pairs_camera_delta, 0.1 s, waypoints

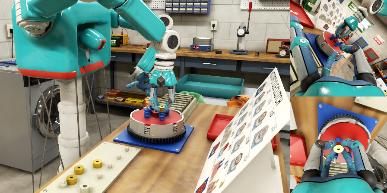R 55 36 896, -3 96 27, -60 -23 77, 19, tips 0 -16 123, 16 0 123, 0 16 123, -16 0 123. L 24 -41 1095, 27 26 -93, 3 -96 -26, 12, tips 0 13 123, 96 0 109, 0 -13 123, -93 0 111. Base. Camera 1242, 2 -96 -28

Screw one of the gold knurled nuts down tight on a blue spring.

R: position x=+0 y=-1 z=+1 rotation rx=-0.5 ry=+25.9 rz=+7.5 grip=-15 thumb thumb_x=+0 thumb_y=+11 thumb_z=-5 index index_x=-18 index_y=+1 index_z=-9 middle middle_x=+0 middle_y=-18 middle_z=-9 ring ring_x=+18 ring_y=+1 ring_z=-9 | L: position x=+0 y=-1 z=+0 rotation rx=+0.0 ry=-0.6 rz=-0.3 grip=-1 thumb thumb_x=+0 thumb_y=+0 thumb_z=+0 index index_x=+0 index_y=+0 index_z=+0 middle middle_x=+0 middle_y=+0 middle_z=+0 ring ring_x=-2 ring_y=+0 ring_z=-2 | base forward=+0 left=+0 turn_left=+0.0
